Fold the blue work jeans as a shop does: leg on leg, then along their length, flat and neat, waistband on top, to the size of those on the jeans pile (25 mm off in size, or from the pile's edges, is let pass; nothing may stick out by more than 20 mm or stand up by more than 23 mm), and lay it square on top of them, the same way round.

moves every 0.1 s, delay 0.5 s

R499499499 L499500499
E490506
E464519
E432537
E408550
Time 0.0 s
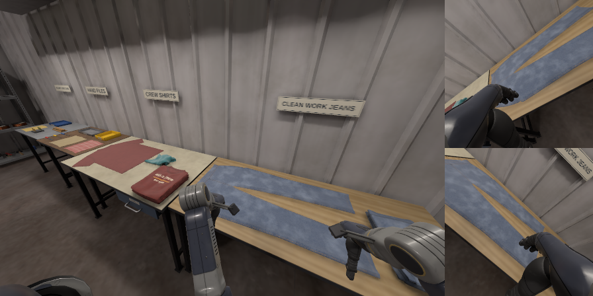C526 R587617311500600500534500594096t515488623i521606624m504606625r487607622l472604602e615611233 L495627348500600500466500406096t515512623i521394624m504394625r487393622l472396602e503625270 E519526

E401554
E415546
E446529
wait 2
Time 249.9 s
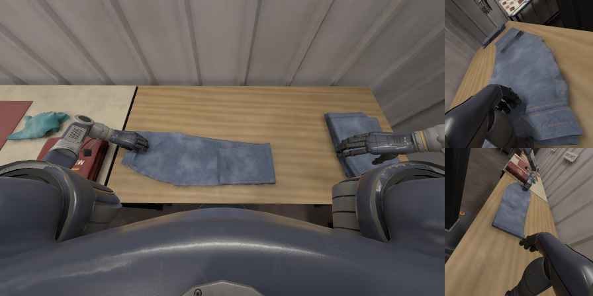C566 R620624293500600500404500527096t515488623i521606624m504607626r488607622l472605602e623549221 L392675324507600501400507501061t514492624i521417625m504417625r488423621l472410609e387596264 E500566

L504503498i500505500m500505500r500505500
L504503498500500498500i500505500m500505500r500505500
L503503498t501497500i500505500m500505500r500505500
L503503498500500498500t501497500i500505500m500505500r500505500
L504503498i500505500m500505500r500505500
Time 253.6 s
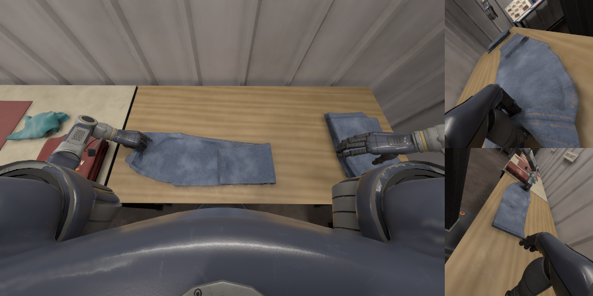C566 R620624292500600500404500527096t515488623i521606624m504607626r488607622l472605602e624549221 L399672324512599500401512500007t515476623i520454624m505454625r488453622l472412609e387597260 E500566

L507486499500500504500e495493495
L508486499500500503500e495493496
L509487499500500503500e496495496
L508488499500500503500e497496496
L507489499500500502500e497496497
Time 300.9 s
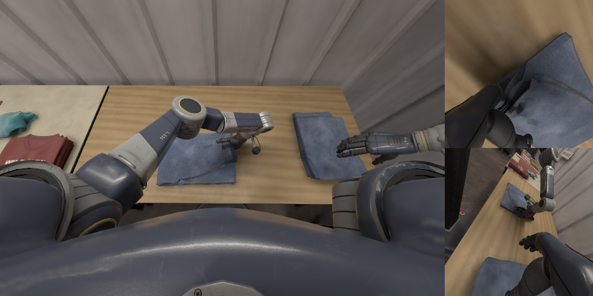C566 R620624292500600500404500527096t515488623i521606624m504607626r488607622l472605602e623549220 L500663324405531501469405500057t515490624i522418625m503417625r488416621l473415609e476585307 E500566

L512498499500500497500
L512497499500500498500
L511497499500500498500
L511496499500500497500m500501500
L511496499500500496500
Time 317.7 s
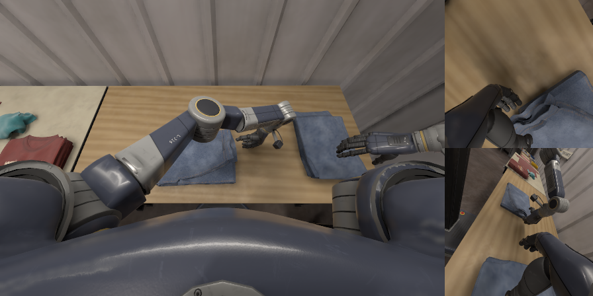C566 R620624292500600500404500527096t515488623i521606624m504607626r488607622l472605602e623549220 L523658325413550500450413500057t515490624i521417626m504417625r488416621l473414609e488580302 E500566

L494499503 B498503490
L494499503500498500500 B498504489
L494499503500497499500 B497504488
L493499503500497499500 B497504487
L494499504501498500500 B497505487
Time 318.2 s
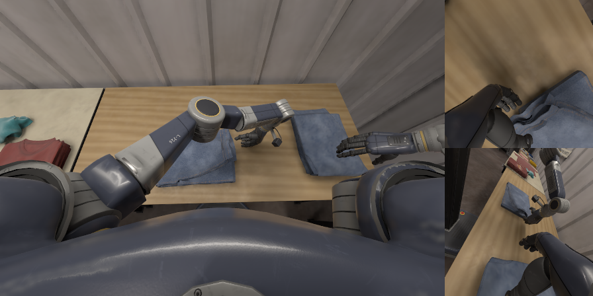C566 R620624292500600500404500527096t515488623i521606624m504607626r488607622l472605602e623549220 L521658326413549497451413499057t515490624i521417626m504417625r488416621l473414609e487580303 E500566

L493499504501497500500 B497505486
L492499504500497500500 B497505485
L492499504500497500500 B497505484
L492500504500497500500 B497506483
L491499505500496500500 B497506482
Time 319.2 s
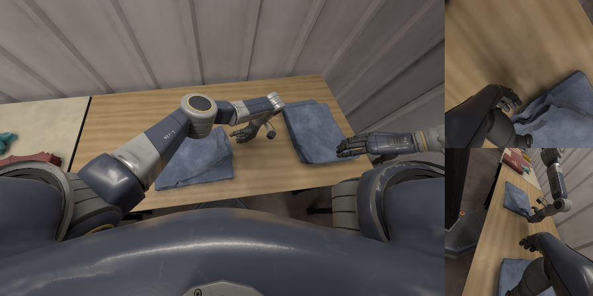C566 R620624292500600500404500527096t515488623i521606624m504607626r488607622l472605602e622549219 L515658331414550488451413493057t515490624i521417626m504417625r488416621l473414609e482580305 E500566

L489499505500496500500 B496507479
L489500505500496500500 B496507479
L489500505500496500500 B496507478
L488499505501495500500 B495508477
L488499504501495500500 B495508477
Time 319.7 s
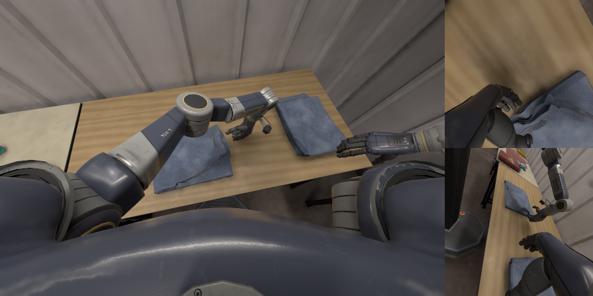C566 R620624292500600500404500527096t515488623i521606624m504607626r488607622l472605602e622549219 L510658335415549481452413490057t515490624i521417626m504417625r488416621l473414609e479581307 E500566

L487499504500496500500 B495508477
L487499504500496500500 B496508477
L487499505500495500500 B496508476
L487499505500495500500 B495508476
L487499504500495500500e493497504 B495508476
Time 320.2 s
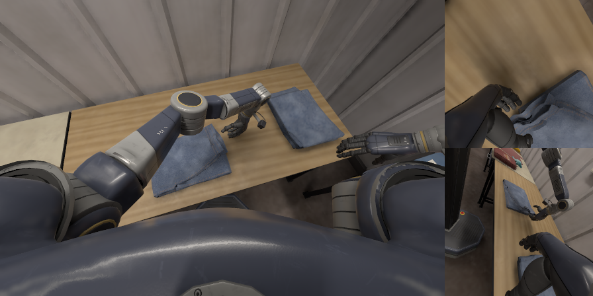C566 R620624292500600500404500527096t515488623i521606624m504607626r488607622l472605602e622549219 L505658338417549474453413485057t515490624i521417626m504417625r488416621l473414609e475581309 E500566

L487499503500495499500e493497504 B495508476
L486499504500495499500e492499503 B495508476
L486500503500495500500 B495508476
L487499503500495500500 B495508475
L487499503500495500500 B495508475
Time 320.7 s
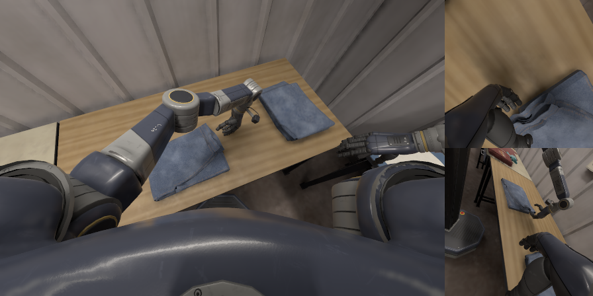C566 R620624292500600500404500527096t515488623i521606624m504607626r488607622l472605602e622549219 L499658341420549467454413481057t515490624i521417626m504417625r488416621l473414609e471580311 E500566

L486499503501495500500 B495508476
L486499502500496500500 B495508476
L486499502500495500500 B495508476
L486500502500495500500 B496508476
L486500502500495500500 B496508476
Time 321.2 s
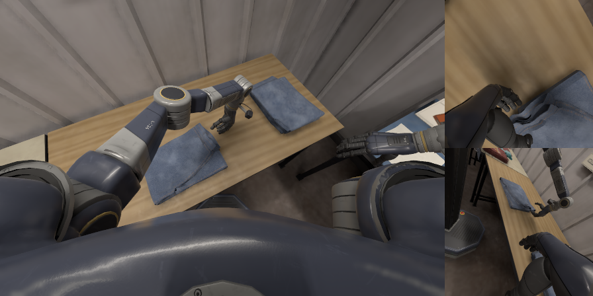C566 R620624292500600500404500527096t515488623i521606624m504607626r488607622l472605602e622549219 L492658343424550459456413477057t515490624i521417626m504417625r488416621l473414609e465581313 E500566

L487499502500495500500 B495508476
L487499501500496500500 B495508477
L487499500500496500500 B495508477
L487499500500495500500 B495508477
L487499500500495500500 B496507478
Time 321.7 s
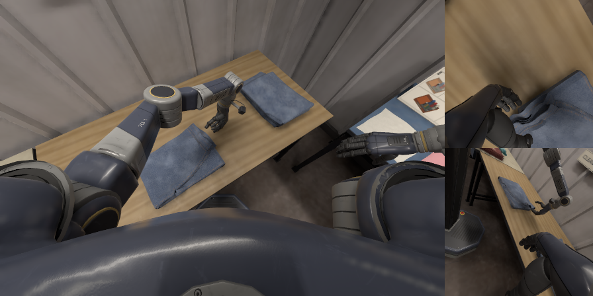C566 R620624292500600500404500527096t515488623i521606624m504607626r488607622l472605602e622549219 L485658345428550452459413473057t515490624i521417626m504417625r488416621l473414609e459581314 E500566

L487500500500496500500 B496507478
L488500501500496500500 B496507479
L488499500501496500500 B496507479
L487499500501496500500 B496507480
L488500499500496500500e493497501 B496507480
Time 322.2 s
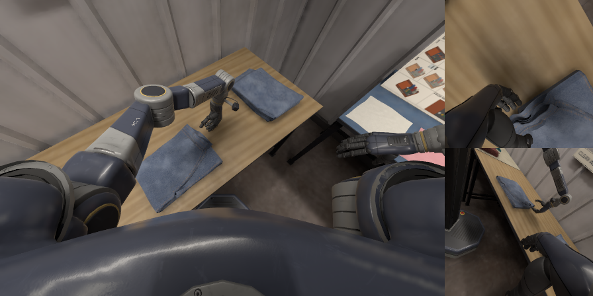C566 R620624292500600500404500527096t515488623i521606624m504607626r488607622l472605602e623549221 L478658346433549445462413469057t515490624i521417626m504417625r488416621l473414609e453581315 E500566

L489500499500496500500 B496506481
L489499500500496500500 B496506482
L490499499500496500500 B496506482
L490499498500497500500 B497506483
L490499499500497499500 B497505484
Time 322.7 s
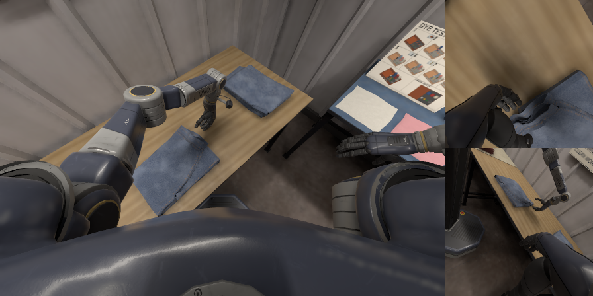C566 R620624292500600500404500527096t515488623i521606624m504607626r488607622l472605602e623549219 L472658346437550441464413466057t515490624i521418626m504417625r488416621l473414609e447581315 E500566

L490500499500497499500 B497505484
L491500498500497500500 B497505485
L492499498500497500500 B497505486
L492499499500497500500 B497504487
L492500498500498500500 B497504488
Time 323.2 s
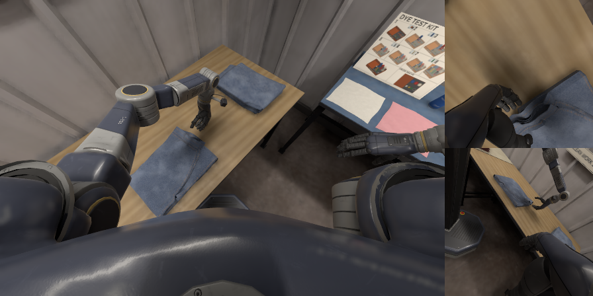C566 R620624292500600500404500527096t515488623i521606624m504607626r488607622l472605602e623549220 L467658346441550436467413463057t515490624i521417626m504417625r488416621l473414609e442581315 E500566

L493500498500498500500 B498504489
L494499499500498500500 B498504489
L494499499500498500500 B498503490
L494500498500498500500 B498503491
L495500498 B499503492
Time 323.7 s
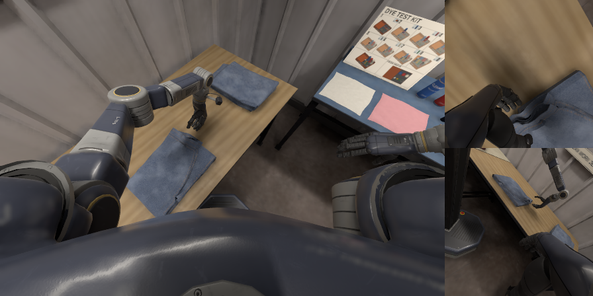C566 R620624292500600500404500527096t515488623i521606624m504607626r488607622l472605602e623549220 L463658346445550433468413462057t515490624i521418626m504417625r488416621l473414609e438581314 E500566

L495499498500499500500 B499502493
L495499499 B499502494
L497500499500499500500 B499502495
L497500498 B499501496
L497499498500499500500 B499501497
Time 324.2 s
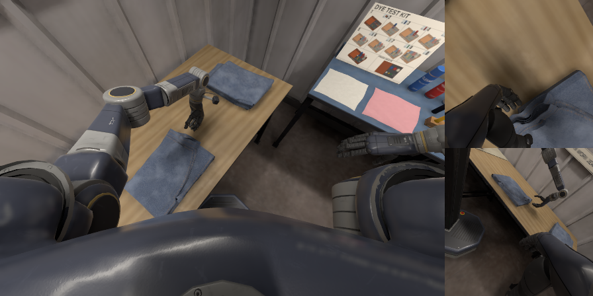C566 R620624292500600500404500527096t515488623i521606624m504607626r488607622l472605602e623549220 L460658346447550431470413461057t515490624i521417626m504417625r488416621l473414609e435581314 E500566

hold
hold
hold
L499500499
hold
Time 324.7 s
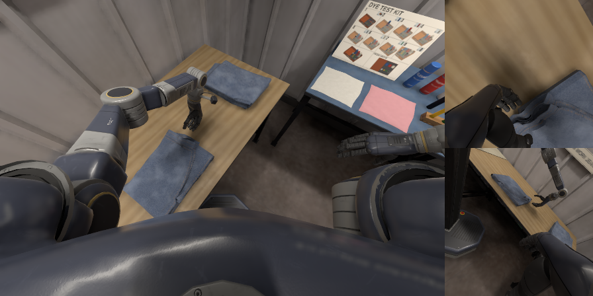C566 R620624292500600500404500527096t515488623i521606624m504607626r488607622l472605602e623549220 L459658345448549430471413460057t515490624i521417626m504417625r488416621l473414609e434582313 E500566

hold
hold
hold
hold
hold
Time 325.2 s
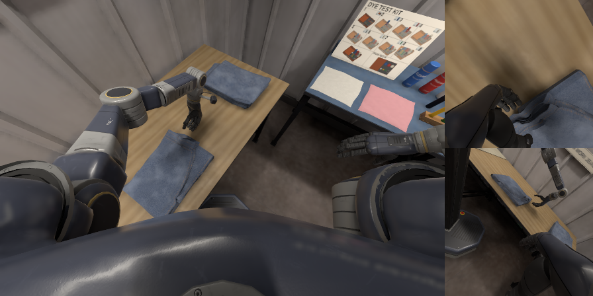C566 R620624292500600500404500527096t515488623i521606624m504607626r488607622l472605602e623549220 L458658345449549430471413460057t515490624i521417626m504417625r488416621l473414609e434582313 E500566

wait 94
R498500500
R497500501498501500500
R495501503496503500500
R493502505495504500500e503504509
R491503506494505500500e503506509
R490504507493505500500e504508513
R488505509492506500500e504508514
R485505511490508499500e504507516
R483505512489509499500e504508518
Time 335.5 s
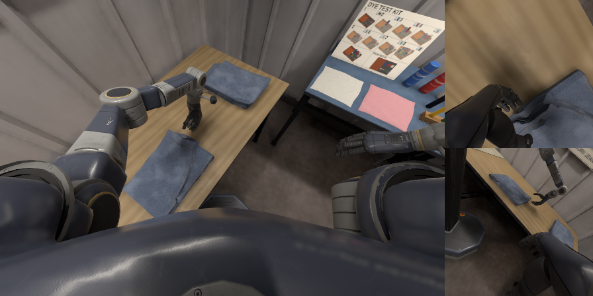C566 R618625294500600494405502532096t515488623i521606624m504607626r488607622l472605602e624549223 L458658345449549430471413460057t515490624i521417626m504417625r488416621l473414609e434582313 E500566

R482506513489510499500e504508521
R479507515488511498500e503508523
R477507515487512497500e503508526
R474507516487513497500e501510526
R472507517488514497500e500513527
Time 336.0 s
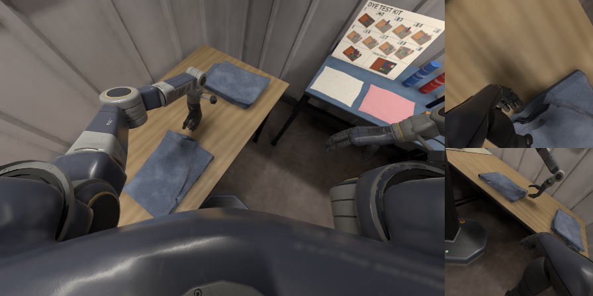C566 R611628299498597477410508543096t515488623i521606624m504607626r488607622l472605602e626553231 L458658345449549430471413460057t515490624i521417626m504417625r488416621l473414609e434582313 E500566

R470509517488514496500e499512528
R468510516487515495500e498513528
R465508517487516495500e496512531
R463508517488517495500e494513531
R462508516489518494500e493512529
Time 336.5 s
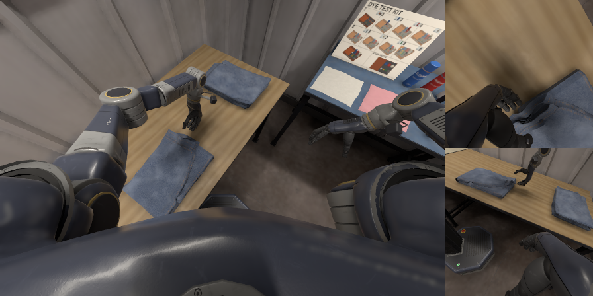C566 R599633308494589455423525559096t515488623i521606624m504607626r488607622l472605602e627559244 L459659345449549430471413460057t515490624i521418626m504417625r488416621l473414609e434582313 E500566

R460509515490518494500e491513530
R459509514490518494500e489513531
R459509513491519494500e488512529
R458509512491519494500e487512527
R457509510492518495500e485513527
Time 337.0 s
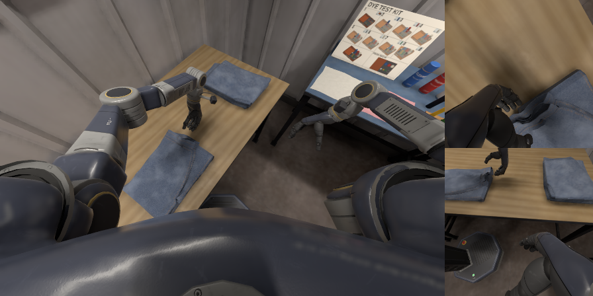C566 R579637317486576437447548570096t515488623i521606624m504607626r488607622l472605602e625565260 L459658345449549430471413460057t515490624i521418626m504417625r488416621l473414609e434582313 E500566

R458509509493518495500e485511525
R459508507494518495500e484512523
R459508506494518495500e483512522
R460508504495517496500e482511521
R463507503496516496500e483510518
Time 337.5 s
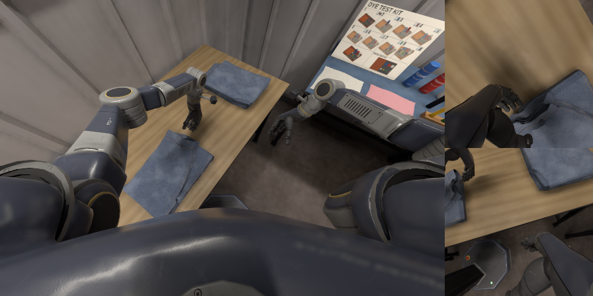C566 R556643324470567432479565573096t515488623i521606624m504607626r488607622l472605602e618572275 L459658345449549430471413460057t515490624i521418626m504417625r488416621l473414609e434582313 E500566

R465506501496516496500e483510517
R467506500496515497500
R470505499497514498500
R473505499497512498500
R476504498497511498500
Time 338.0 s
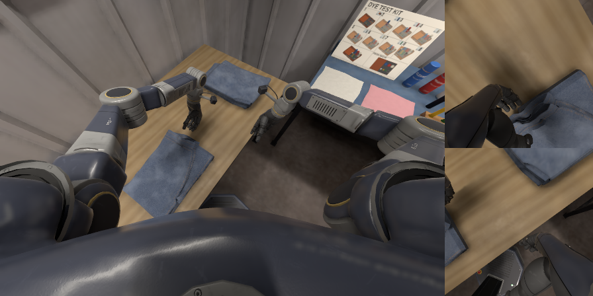C566 R533647328454563437508574567096t515488623i521606624m504607626r488607622l472605602e609578287 L459658345449549430471413460057t515490624i521418626m504417625r488416621l473414609e434582313 E500566

R479503498498510499500
R481503497498508499500
R485502497499507499500
R488501498499506500500
R491501498499504500500
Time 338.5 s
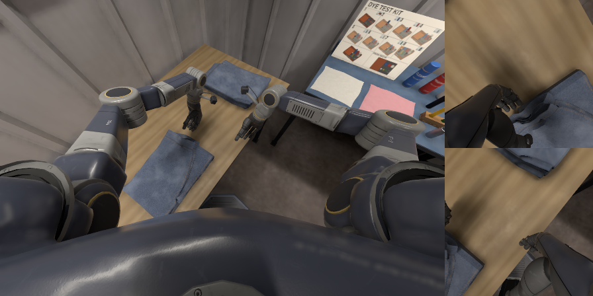C566 R517650328442561446528577557096t515488623i521606624m504607626r488607622l472605602e601582294 L459658345449549430471413460057t515490624i521418626m504417625r488416621l473414609e434582313 E500566

R495501498
R498500498500501500500
hold
hold
hold
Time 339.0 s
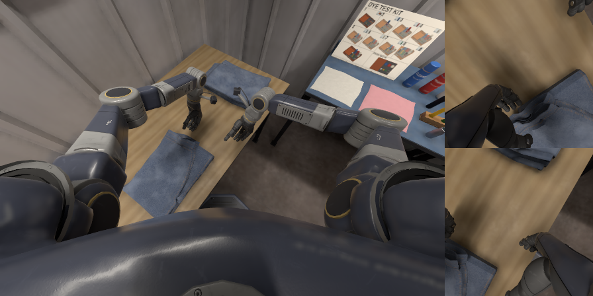C566 R509651328436560452535578551096t515488623i521606624m504607626r488607622l472605602e597584297 L459658345449549430471413460057t515490624i521418626m504417625r488416621l473414609e434582313 E500566

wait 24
R498501499t500509501i500492501m500496499r500495500l500497502 L500500499500499499500
R496502498t500516501i500484501m500488499r500488500l500491505 L499500499
R493503497t500515501i500486501m500488500r500488500 L498501499500498499500
R492504496t500513500i500488500m500487500r500489500l500491504 L498501499501497498500
R491504496t500506500i500495500m500487500r500488500l500490503 L498502499501496497500
R489505496t500505500i500496500m500495500r500490500l500490502 L499502499500496497500
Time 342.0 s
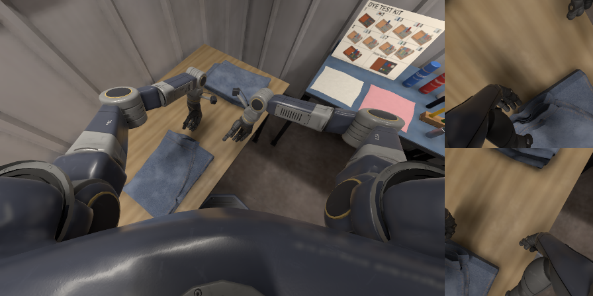C566 R508652328436560452536578551096t515488623i521605624m504606626r488607622l472605602e597584297 L459658345449549430471413460057t515490624i521418626m504417625r488416621l473414609e434582313 E500566

R489506496i500497500m500495500r500495500 L498502499500496497500
R490506495t500505500i500498500m500501500r500498500l500498500 L498502500501497497500
R490505495t500501500i500498500m500497500 L498502500501497497500
R490505496t500505500i500497500m500498500 L498502499501496497500
R490506496t500499500i500499500 L498503499500496497500
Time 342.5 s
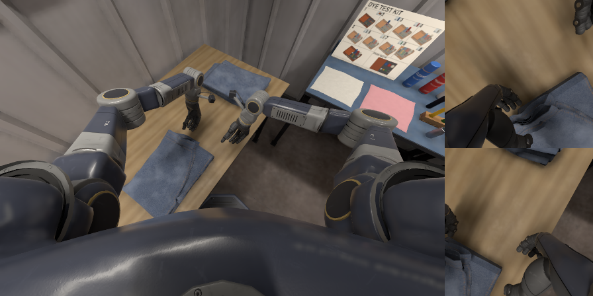C566 R504654326436560452536578551063t515508624i521586625m504586625r488587622l472589609e594586298 L458659345455552427470414458057t515490624i521418626m504417625r488416621l473414609e432583312 E500566

R490506495 L499503499500497498500
R490506495 L499503498501497498500
R490506495 L498503498501497497500
R490506495 L497503499
R491506495 L498503499501498498500
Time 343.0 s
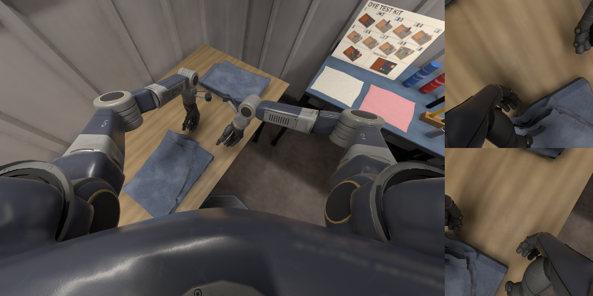C566 R498657325436560452536579551055t515513624i521582625m504583625r488584622l472585609e589589300 L458661346463555425468417455057t515490624i521418626m504417625r488416621l473414609e429584311 E500566

R491506495e492501504 L498504498501498498500
R491507494 L497504497501498498500
R491507495 L497504497501498498500
R491506495 L497504496501499498500
R492506495 L496504494501499498500
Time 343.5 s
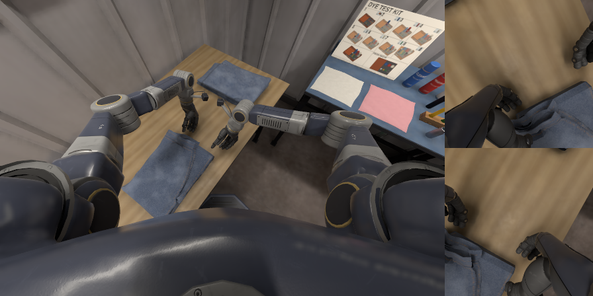C566 R493661323436560452536578551057t515511624i521582625m504583625r488584622l472585609e585591301 L457663346469557424467418453057t515490624i521418626m504417625r488416621l473414609e427586309 E500566

R492507494 L494505492
R493507494 L495505492500499499500
R494506495 L495504493500499499500
R496504496 L496503494501499499500
R498502497 L497502495
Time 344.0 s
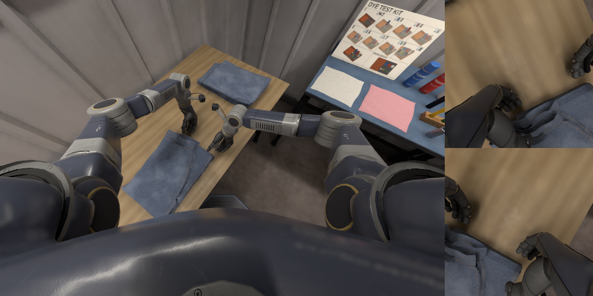C566 R488665320436560452536579551057t515511624i521582625m504583625r488584622l472585609e581593302 L456666344474559424465421450057t515490624i521418626m504417625r488416621l473414609e423588307 E500566

hold
L500500498
Lm499499500
R500500499
hold
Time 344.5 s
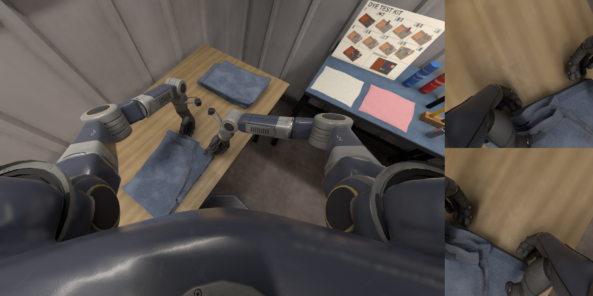C566 R484668318436560452536578551056t515511624i521582625m504582625r488584622l472585609e578595302 L453669341477561424464422449057t515490624i521418626m504418625r488416621l473414609e419589304 E500566

Rm500501501 Lm500498500
R500500499500500500500m500502501
R499501498502500498500 L499500498501500499500
R499501497504500497500 L499500497503500498500m500497500
R499501497505500497500 L499501497504500497500
R498501497505500497500 L499501497504500497500
R498501496505500497500e494495505 L498501497503500498500e492499496
R498502496505500497500m500502500 L498501496503500498500
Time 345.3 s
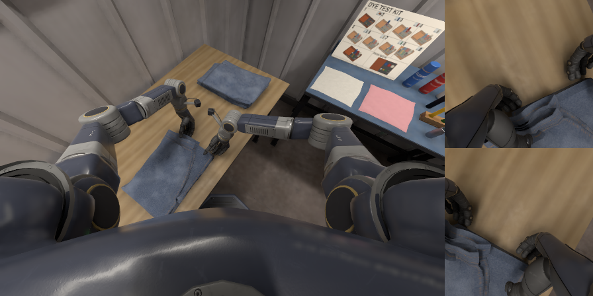C566 R484669318437562453537577552056t515511624i521582625m504582626r488584622l472585609e577595302 L453669341477561424464423448057t515490624i521418626m504418625r488416621l473414609e418590304 E500566

R498501496504500497500 L498501495503500498500
R497501495503500498500 L497501495502500498500m499498501
R497501494502500499500m500502500 L497501494501500499500
R497501493 L497501493
R497501493500500500500m500502500 L496501493
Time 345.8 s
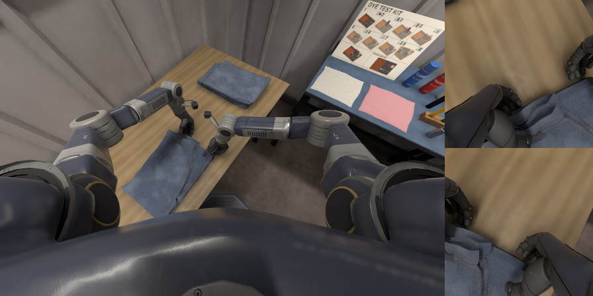C566 R483670317441569459541570558057t515511624i521582625m504583626r488584622l472585609e575593305 L452669340480567429460428443057t515490624i521418626m504417625r488416621l473414609e412590300 E500566

R496500494 L496501494
R496500494 L496501494
R497501494 L496501494m500499500
R497501494 L496501493
R497500493m499502500 L496501493
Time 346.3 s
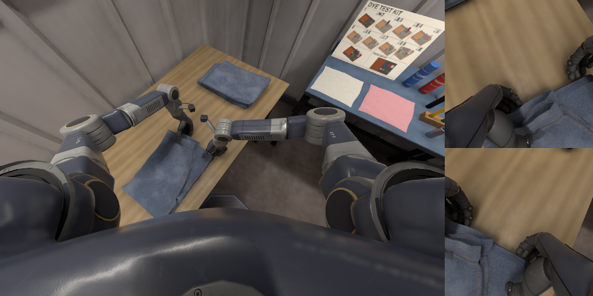C566 R482670315443573462544566562057t515511624i521582625m504583625r488583622l472585609e573593305 L451670338481570432458431441058t515490624i521418626m504417625r488416621l473414609e408591296 E500566

R496500493 L496501493
R496501494 L496501493
Rm500501501
Li499500500
hold
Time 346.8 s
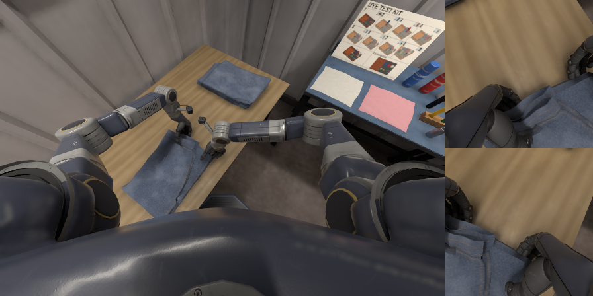C566 R480670313443573462544566562057t515511624i521583625m504583625r488583622l472585609e572593305 L449670336482571432458431441058t515490624i521417626m504417625r488416621l473414609e405592294 E500566

Lm500500501
R499500497 L499501497i500500499
R498500496 L498501495
R498500494499500501500 L497501494498500501500
R497500494498500501500m500501501 L496501494
R497500494498500501500 L496500494498500501500i500500501m499499500
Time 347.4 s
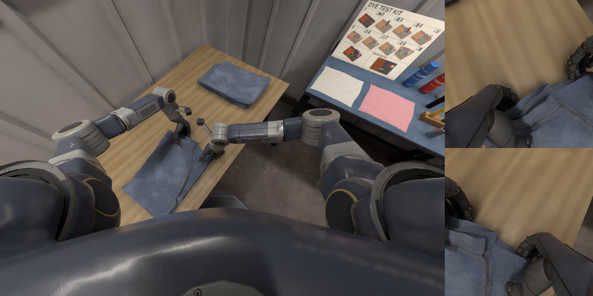C566 R479670312443573463544565562057t515511624i521583625m504583625r488583622l472585609e571594305 L448670335482571432458431441058t515490624i521417626m504417625r488416621l473414609e404592293 E500566

R497500494 L497500493
R497500495499500502500e499500500 L497501493498500501500
R497500495 L497501493497499501500
R498500495499500501500 L496501493
R497500495498500501500 L496501494498500502500i501501500l499501500
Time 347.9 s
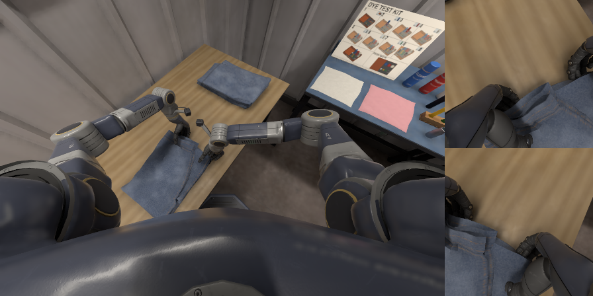C566 R478670310443572461543567561057t515511624i521583625m504583626r488583622l472585609e571594305 L447670333481570431458431441058t515490624i521417625m504417626r488416621l473414609e403592292 E500566

R497500495m499501500 L497501494498500502500
R499500496499500501500 L498501495498500501500i500502499m500500499
hold
R500501498
Li500501500
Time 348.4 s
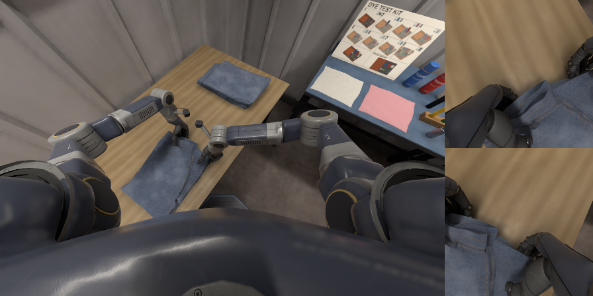C566 R477670308441570460542569559057t515511624i521583625m504583626r488583622l472585609e570595305 L446669331480568430460429442058t515490624i521416626m504417626r488416621l473415609e403592291 E500566

Rm500501500 Lm500499501
R500500499499500501500t500505500i500495500m500495500r500495500l500494500 L499500498498500501500t500495500i500506501m500504501r500505500l500505500
R502499502496500503500 L501499500495500503500
R504498506492501505500t500505500i500495500m500495500r500495500l500495500 L503498502493500505500t500495500i500505500m500505500r500505500l500505500
R506497508491500506500t500504500i500495500m500494500r500495500l500494500 L504497504493500505500t500496500i500505500m500505500r500505500l500505500
R506498507492500507500t500504500i500495500m500494500r500495500l500494500 L505497504493500505500t500496500i500506500m500505500r500505500l500505500
R505498506492500507500t499504500i500495500m500494500r500495500l500494500 L505498504492500506500t500496500m500505500r500505500l500505500
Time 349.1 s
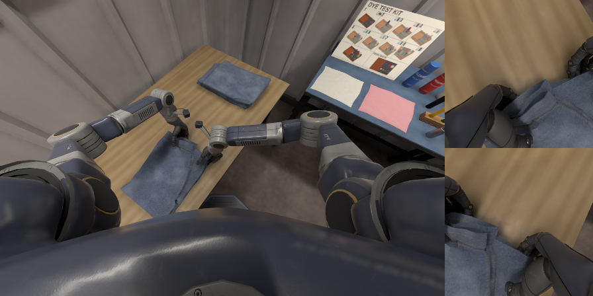C566 R477670307441569459541570558052t515513624i521581626m504581626r488581622l472581609e571595305 L445669331480566428460427444053t515487624i521419626m504419625r488419621l472418609e403592292 E500566

R505499505493500505500t499504500i500494500m500494500r500495500l500495500 L504499503493500505500t500496500i500506500m500505500r500504500l500505500
R504500504496500503500t500504500i500494500m500494500r500495500l500495500e503500499 L503499502t500496500i500506500m500505500r499504500l500505500
R502500501t500504500i500494500m500494500r500495500l500495500 L502499501t500496500i500506500m500505500r499504500l500505500
R502500500t500505500i500494500m500494500r500495500l500495500 Lt500496500i500507500m500506500r500504500l500505500
R501500500t500505500i500494500m500494500r500495500l500495500 L501499500t500496500i500507500m500506500r500504500l500505500
